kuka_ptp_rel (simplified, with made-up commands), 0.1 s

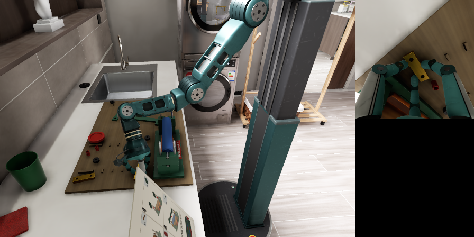R joints -18 33 57 40 -92 87, 512 213 30, 0 1 -100, 35 -94 0, 35, tips 0 -26 153, 22 13 153, -22 13 153. Torso joints 835. Base. Camera 409 816 672, -7 -83 -56, -100 10 -2

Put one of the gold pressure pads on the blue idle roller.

PTP_REL {A1 0.00, A2 -0.14, A3 2.22, A4 0.08, A5 -1.59, A6 1.34}
GRIP(35.1)
SET_thumb({thumb_x 0.0, thumb_y -1.4, thumb_z -0.9})
SET_index({index_x 1.8, index_y 0.5, index_z -0.6})
